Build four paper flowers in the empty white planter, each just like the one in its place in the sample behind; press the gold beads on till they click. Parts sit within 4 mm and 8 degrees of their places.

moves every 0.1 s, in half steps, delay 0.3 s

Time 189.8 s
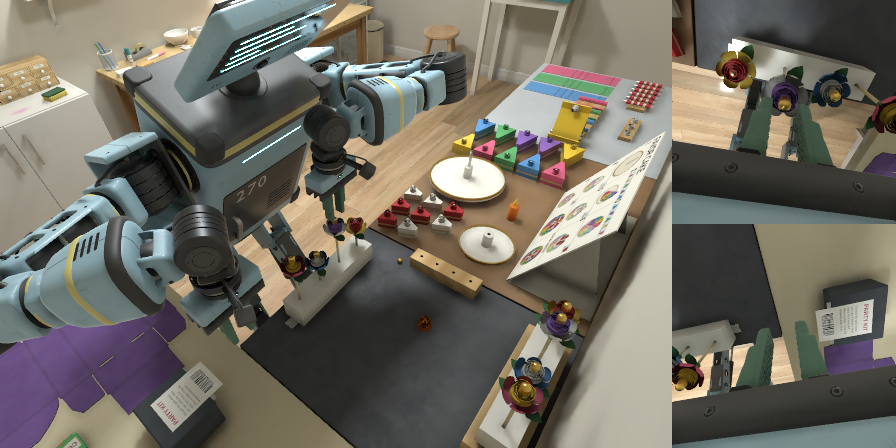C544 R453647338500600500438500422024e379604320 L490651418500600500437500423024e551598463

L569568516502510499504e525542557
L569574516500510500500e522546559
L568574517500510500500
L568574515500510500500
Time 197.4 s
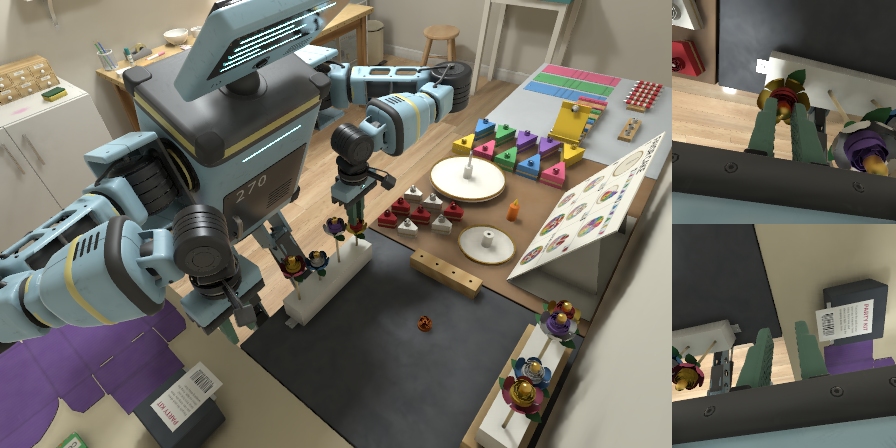C544 R453647338500600500438500422024e379604320 L501670431500600500438500422016e559611481

L504468502
L522456511e504470530
L543450522500500500516e508466561
L567452536
L583462546
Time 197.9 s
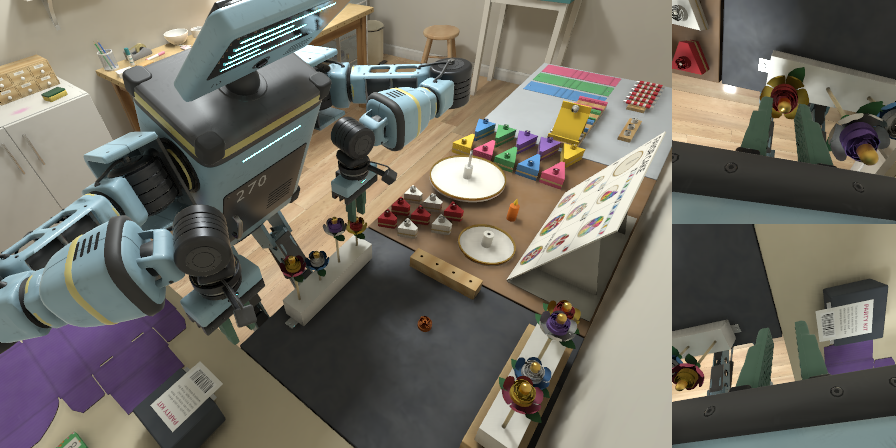C544 R453647338500600500438500422024e379604320 L502665431500600500437500422024e559609481

R501502502501500502500 L591470550
L594470550
L594472550
L590474548e480500587
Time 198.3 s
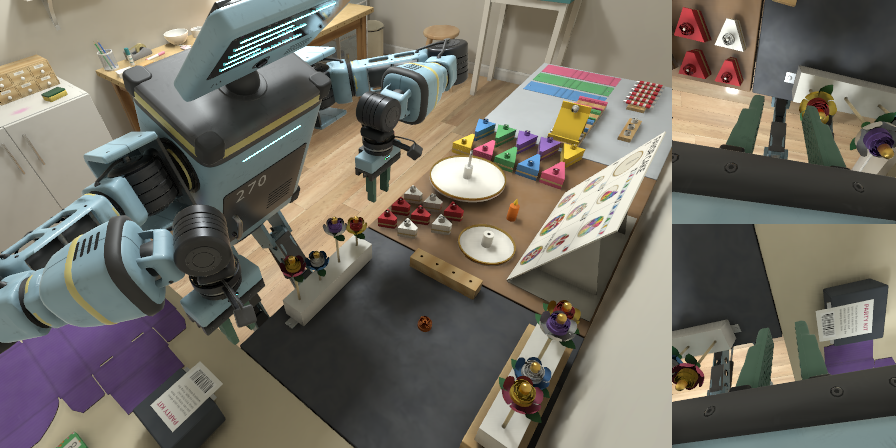C544 R453647338500600500438500422024e379604320 L515657438500600500437500422040e561605500

L581476543
L568480537
L548486525
L528492513502498499500
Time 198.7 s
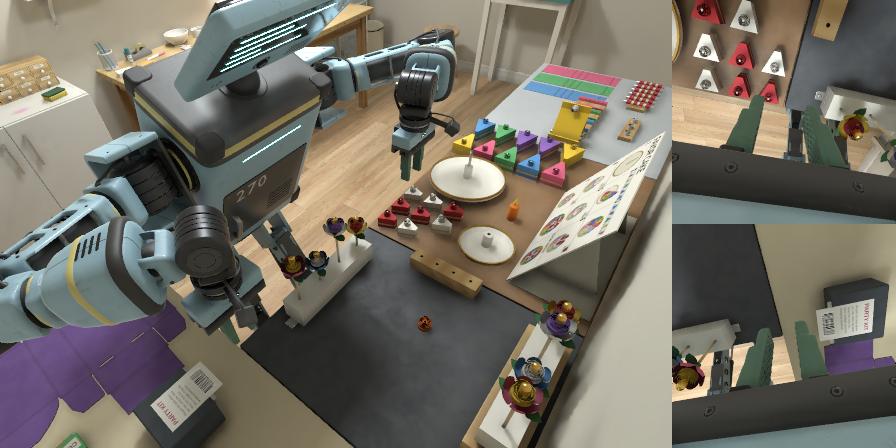C544 R453647339500600500438500422024e379604320 L537649451499600499437499422040e557606523

L512496506
L504500502
hold
hold
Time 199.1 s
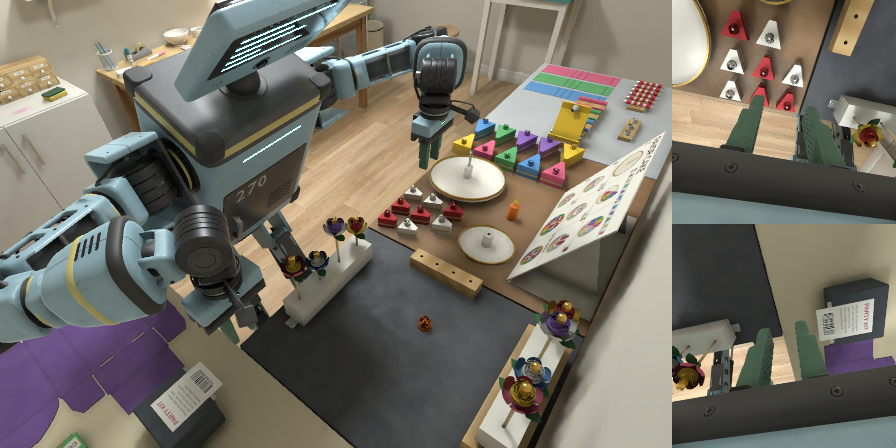C544 R453647339500600500438500422024e379604320 L547647456500600500438500422040e555606531

hold
hold
hold
hold
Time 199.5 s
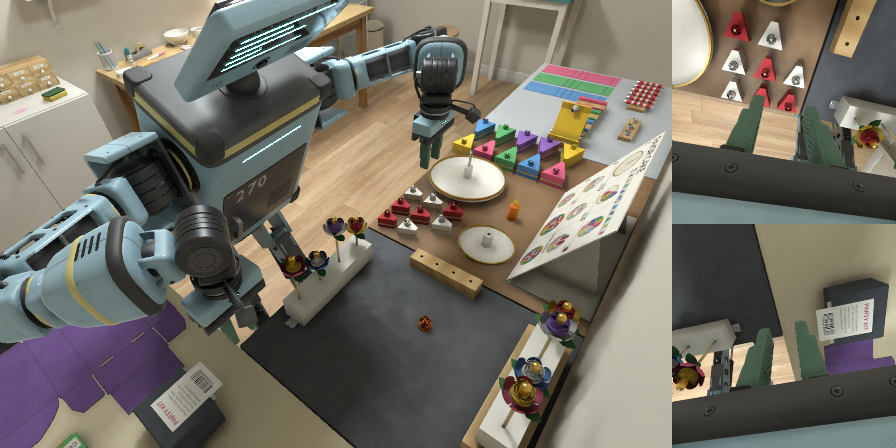C544 R453647339500600500438500422024e379604320 L547647456500600500438500422040e554606531

hold
hold
hold
hold
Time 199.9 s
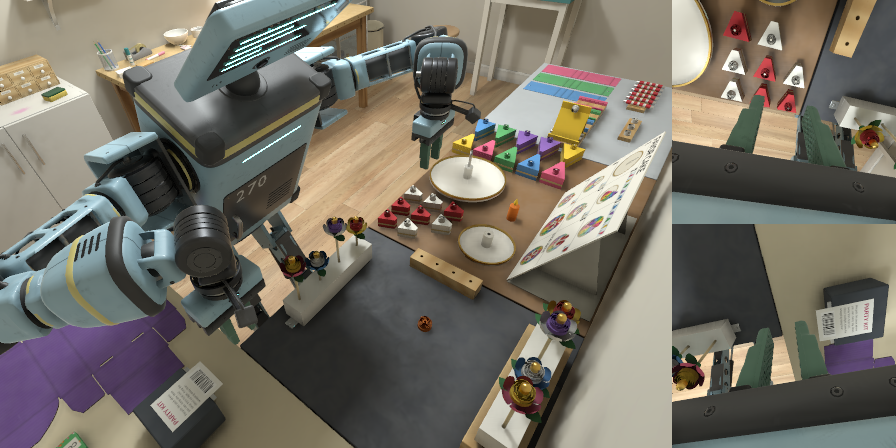C544 R453647339500600500438500422024e379604320 L547647456500600500438500422040e554606531

done
